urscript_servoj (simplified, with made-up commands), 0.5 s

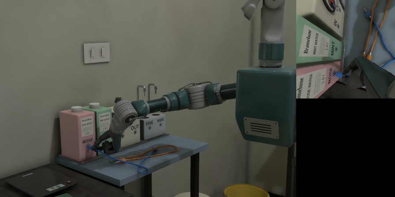R joints 77 1 -89 70 -138 78 22, 668 145 64, 77 44 -47, -6 -68 -73, 0, tips 11 39 124, 16 57 126, 7 45 63, -10 42 56, -22 42 51. Torso joints 607. Base. Camera -348 1140 511, 59 -78 -18, -80 -60 -1
servoj([1.3361, 0.0195, -1.5583, 1.2304, -2.4020, 1.3698, 0.3773])
rq_move(255)
set_thumb([0.011, 0.039, 0.124])
set_index([0.016, 0.057, 0.126])
set_middle([0.007, 0.045, 0.063])
set_ring([-0.010, 0.042, 0.056])
set_little([-0.022, 0.042, 0.051])
set_torso([0.607])
set_base([0.000, 0.000, 0.0000])

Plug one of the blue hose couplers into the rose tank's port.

servoj([1.3412, 0.0271, -1.5583, 1.2261, -2.4241, 1.3535, 0.3808])
rq_move(254)
set_thumb([0.019, 0.068, 0.110])
set_index([0.022, 0.025, 0.110])
set_ring([-0.011, 0.042, 0.057])
set_little([-0.021, 0.041, 0.051])
